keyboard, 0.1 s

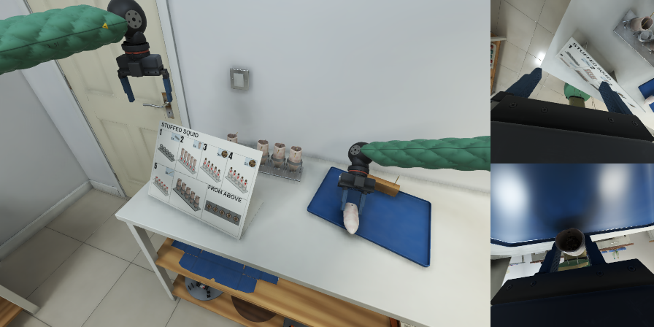R 371 603 482, -27 62 -74, 94 0 -34, 44. L -298 268 655, 0 100 0, 100 0 0, 110. Base. Camera 643, 0 63 77, 100 0 0

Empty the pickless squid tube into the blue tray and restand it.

R> k1 x10
